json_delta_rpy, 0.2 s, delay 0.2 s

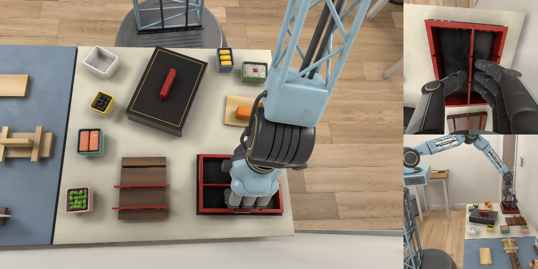R 863 75 40, 11 -2 -99, 98 -15 11, 13, tips 0 -20 176, 30 17 178, 0 17 178, -30 18 178. Camera 939 -83 703, -31 12 -94, 16 98 7

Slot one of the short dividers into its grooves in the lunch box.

{"arm": {"position": {"x": -4.7, "y": -36.6, "z": 15.6}}}
